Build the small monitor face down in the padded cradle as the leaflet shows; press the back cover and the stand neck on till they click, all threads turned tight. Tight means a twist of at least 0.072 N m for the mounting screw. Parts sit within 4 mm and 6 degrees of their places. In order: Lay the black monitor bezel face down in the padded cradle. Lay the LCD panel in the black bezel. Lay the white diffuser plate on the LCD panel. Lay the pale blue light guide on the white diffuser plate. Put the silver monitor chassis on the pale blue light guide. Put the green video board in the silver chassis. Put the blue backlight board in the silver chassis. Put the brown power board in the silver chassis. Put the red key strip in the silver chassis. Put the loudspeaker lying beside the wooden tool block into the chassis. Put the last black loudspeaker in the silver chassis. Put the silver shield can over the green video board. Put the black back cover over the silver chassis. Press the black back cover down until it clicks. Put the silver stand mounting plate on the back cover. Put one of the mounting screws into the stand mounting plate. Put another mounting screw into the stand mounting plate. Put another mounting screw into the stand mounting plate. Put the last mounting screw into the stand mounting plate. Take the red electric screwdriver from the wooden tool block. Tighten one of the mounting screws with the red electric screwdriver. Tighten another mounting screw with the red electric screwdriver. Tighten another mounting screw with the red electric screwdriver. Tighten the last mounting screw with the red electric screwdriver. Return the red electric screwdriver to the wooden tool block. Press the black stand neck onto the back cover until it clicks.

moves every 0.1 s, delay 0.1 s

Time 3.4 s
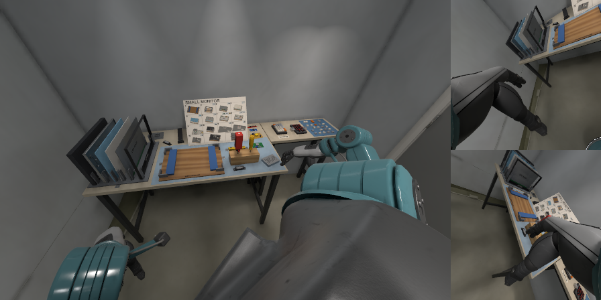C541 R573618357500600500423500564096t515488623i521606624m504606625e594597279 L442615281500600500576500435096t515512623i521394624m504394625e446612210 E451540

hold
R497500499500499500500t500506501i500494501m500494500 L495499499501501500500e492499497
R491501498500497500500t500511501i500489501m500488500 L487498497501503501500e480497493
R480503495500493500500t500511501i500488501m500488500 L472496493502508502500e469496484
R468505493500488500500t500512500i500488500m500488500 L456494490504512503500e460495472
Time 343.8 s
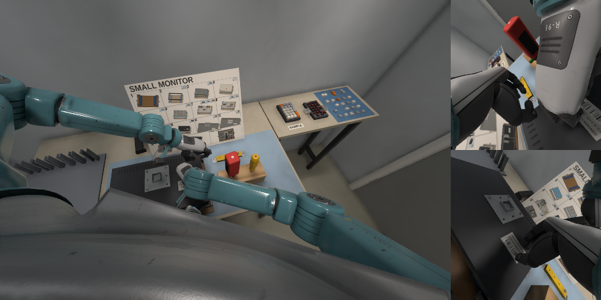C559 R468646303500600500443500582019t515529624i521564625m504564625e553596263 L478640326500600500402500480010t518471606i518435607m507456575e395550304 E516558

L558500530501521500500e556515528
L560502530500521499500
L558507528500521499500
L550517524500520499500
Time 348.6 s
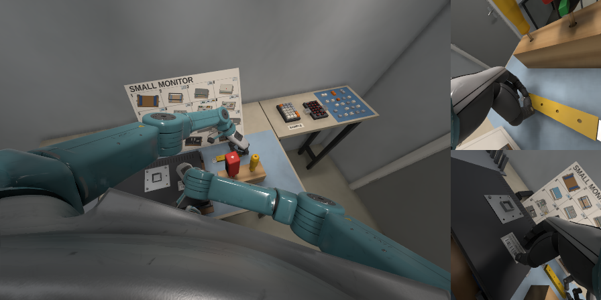C559 R468646303500600500443500582019t515529624i521564625m504564625e553596263 L518665346500600500406500535000t517464606i519446608m507456568e464579308 E516558

hold
Lm500499498
hold
hold
L500497500
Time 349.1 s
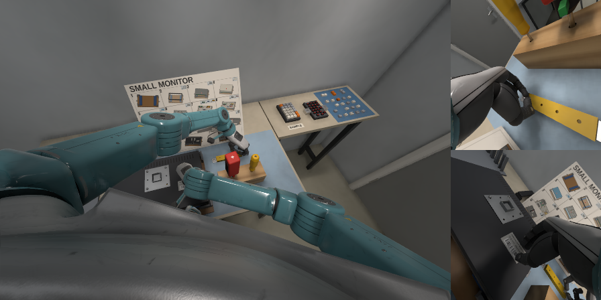C559 R468646303500600500443500582019t515529624i521564625m504564625e553596263 L518665346500600500406500535000t517464606i519446608m507455565e463579309 E516558

L500493500
L500485501
L499475500500499500500e471483516
L496463499500497500500e459473521
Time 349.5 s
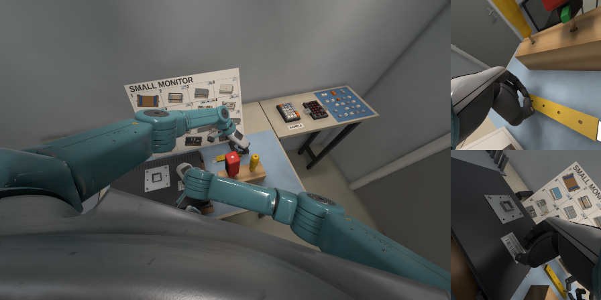C559 R468646303500600500443500582019t515529624i521564625m504564625e553596263 L518662346500600500406500535000t517464606i519446608m507455564e459578311 E516558

L492454496500495500500e454467520
L488448494499493499500e453463516
L484444493499491499500e454458512
L473452494499489500500
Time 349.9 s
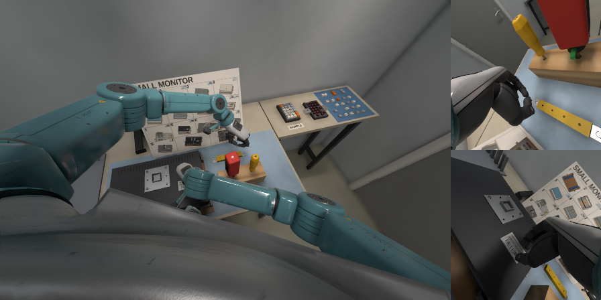C559 R468646303500600500443500582019t515529624i521564625m504564625e553596263 L515644345500600501404500528000t517464606i519446608m507455564e440564319 E516558

L460465497499487500500
L448481497499486500500
L441492494499485500500e444483481
L439499485500485500500e444484475
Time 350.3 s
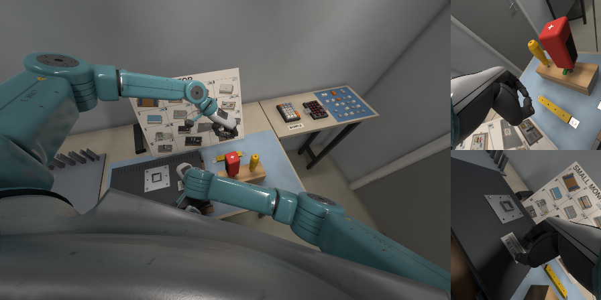C559 R468646303500600500443500582019t515529624i521564625m504564625e553596263 L500629343500600501400500510000t517464606i519446608m507455564e418551318 E516558

L443500473500484500500e445484469
L447501462499484500500e448488463
L450500455499484500500
L451500451499485500500
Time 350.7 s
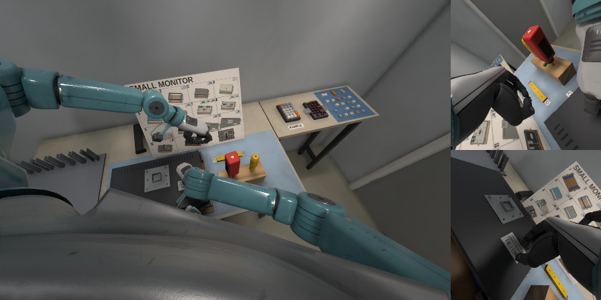C559 R468646303500600500443500582019t515529624i521564625m504564625e553596263 L475628333500600501401500487000t517464606i519446608m507455564e395544305 E516558

L452500450499485500500
L455508454500484500500
L460519462500485501500
L468530473499488501500
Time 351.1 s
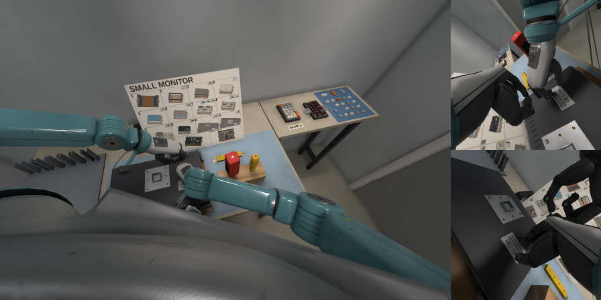C559 R468647303500600500443500582019t515529624i521564625m504564625e553596263 L455629312501600501407501464000t517464606i519446608m507455564e376543280 E516558

L479537485499491501500
L486540491500493501500
L493533495500496500500
L497522497t501496499
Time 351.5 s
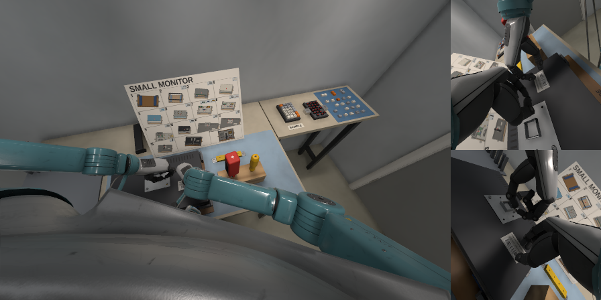C559 R468647303500600500443500582019t515529624i521564625m504564625e553596263 L445644304499600500413500451000t517464606i519446608m507455564e375545276 E516558

L499511500500499500500
hold
hold
hold
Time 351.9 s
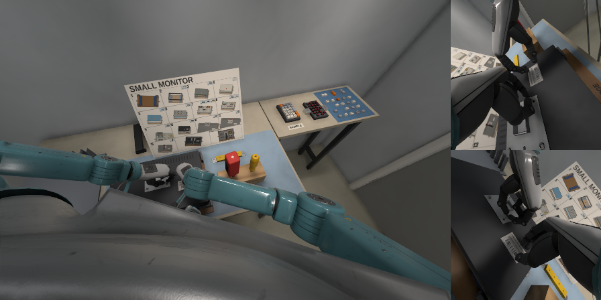C559 R468647303500600500443500582019t515529624i521564625m504564625e553596263 L444650303500600500414500449000t518464607i519446608m507455564e376548278 E516558

L500501499
L500502499
L500502499
L500502499
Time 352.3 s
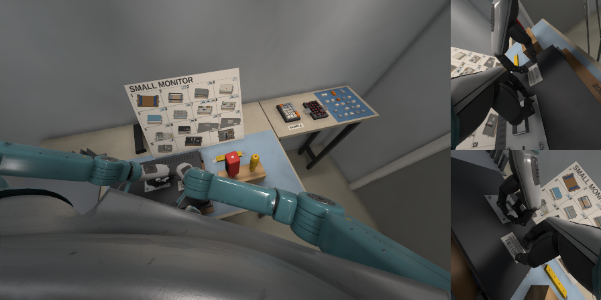C559 R468647303500600500443500582019t515529624i521564625m504564625e553596263 L444650303500600500414500449000t518464607i519446608m507455564e376549278 E516558

L500502499
L500503499
L500504500
L500503500
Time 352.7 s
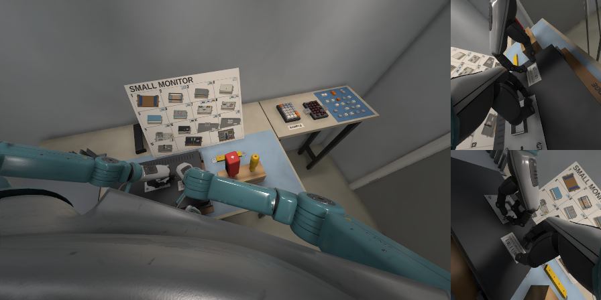C559 R468647303500600500443500582019t515529624i521564625m504564625e553596263 L444651303500600500414500449000t518464607i519446608m507455564e376549278 E516558

L499502500
hold
hold
L500500500
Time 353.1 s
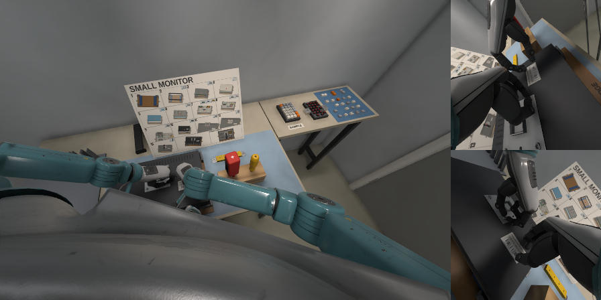C559 R468647303500600500443500582019t515529624i521564625m504564625e553596263 L444651303500600500414500449000t518464607i519446608m507455564e377550279 E516558

L500499500
L500498500
L500497500
Lt501496497i500503498
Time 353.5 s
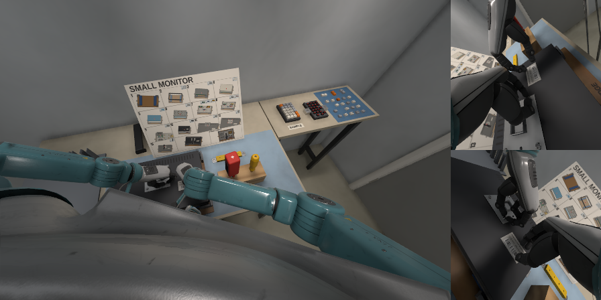C559 R468647303500600500443500582019t515529624i521564625m504564625e553596263 L444651303500600500414500449000t518464607i519446608m507455564e377549278 E516558

L500500501500500499500
L499500501
L499501501
L499502501
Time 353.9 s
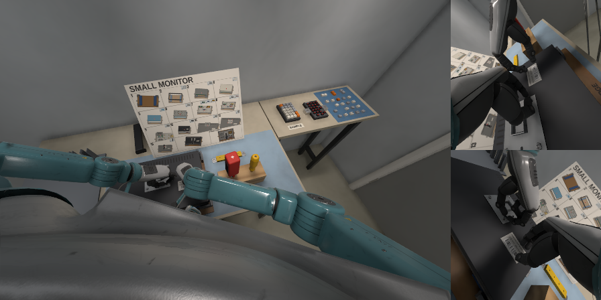C559 R468647303500600500443500582019t515529624i521564625m504564625e553596263 L444651303501600500414500449000t518464606i519446608m507455564e376549278 E516558

L500503500
L500503500
L500503500
hold
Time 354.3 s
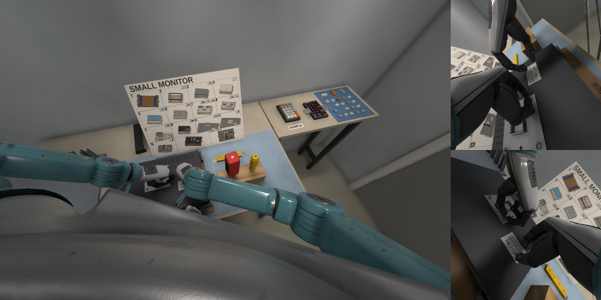C559 R468647303500600500443500582019t515529624i521564625m504564625e553596263 L444652303501600500414500449000t518464606i519445608m507455564e377550278 E516558

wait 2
Lt500498499i500502499
Lt500499500i500501500
Lt500501500i500499500
Lt500502500i500498500
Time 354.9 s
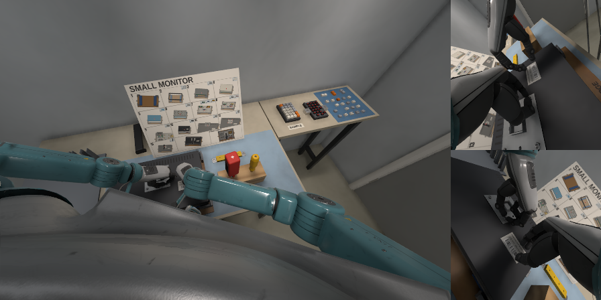C559 R468647303500600500443500582019t515529624i521564625m504564625e553596263 L444652303501600500414500449000t518464606i519445608m507455564e377550279 E516558

Lt500503500i500497500
Lt500505501i499493500m500501504
Lt500502500m500501506
Lm500501507
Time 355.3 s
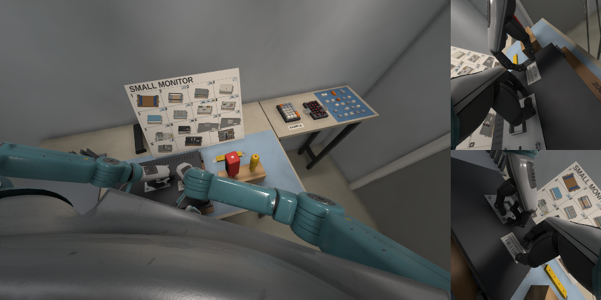C559 R468647303500600500443500582019t515529624i521564625m504564625e553596263 L444652303501600500414500449003t518467606i519442608m507455565e377550279 E516558

Lm499500506
hold
hold
Lm500500501
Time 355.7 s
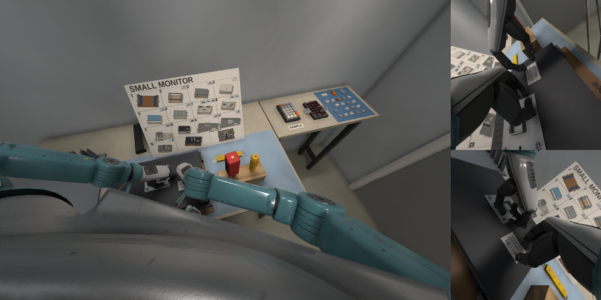C559 R468647303500600500443500582019t515529624i521564625m504564625e553596263 L444652303501600500414500449006t518467606i518438608m506456573e377550279 E516558

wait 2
L497489500t500495500i501506499m500500501
L495479500500501500500
L492479501499502500500
L490485501498503500500i500505500
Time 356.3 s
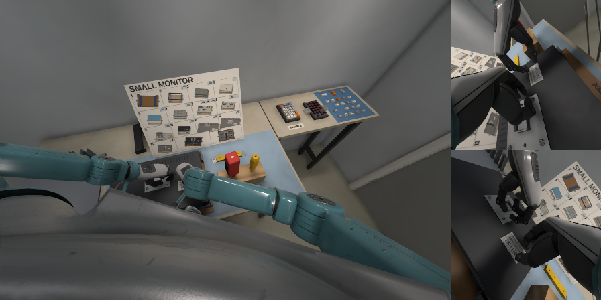C559 R468647303500600500443500582019t515529624i521564625m504564625e553596263 L443648303500600500414500450000t518464606i518442608m506457574e375547276 E516558

L490487503498503499500i500504500
L490488503498503499500i500505500
L489488502t499498500
L489488502499502500500t499497500i500503500
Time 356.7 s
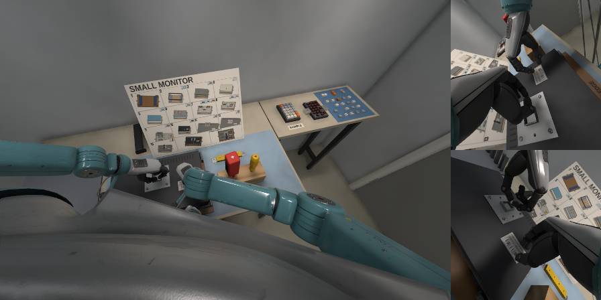C559 R468647303500600500443500582019t515529624i521564625m504564625e553596263 L439642304501600497412500453000t518462606i519446608m506457574e373542270 E516558

L489488502498503499500t499496500
L491487505497504499500t500496500e498492495
L502484521493508498500t501499499i501502499m500500499e502501512
L517483538489511497500t501499498i501504498m500500497
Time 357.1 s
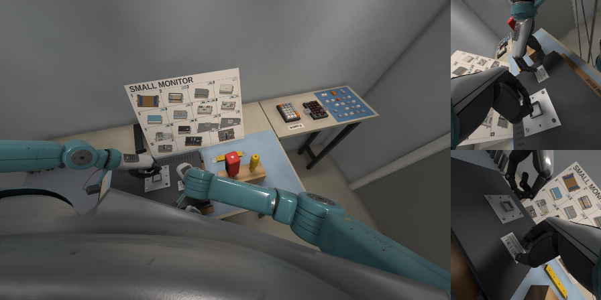C559 R468647303500600500443500582019t515529624i521564625m504564625e553596263 L434637305502600495410499456000t517460607i519448608m506457574e371540266 E516558

L537490545488511497500t501499498
L551501545488508498500t500498499m500500497e532527562
L558511540489506498500m500500497e542529563
L561515535489505498500e550528558
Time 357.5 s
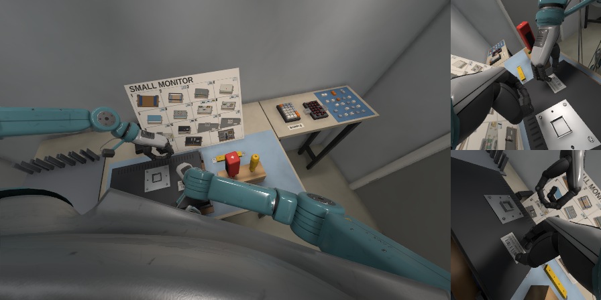C559 R468646302500600500443500582019t515529624i521564625m504564625e553596263 L447633321503598478405497470000t518460606i520449608m506457571e379546285 E516558

L562515534490504499500m500500498e556528550
L563517530489502499500e562529542
L564518524488500498500e566529534
L565518516487499497500t500498499i500501499e569529525
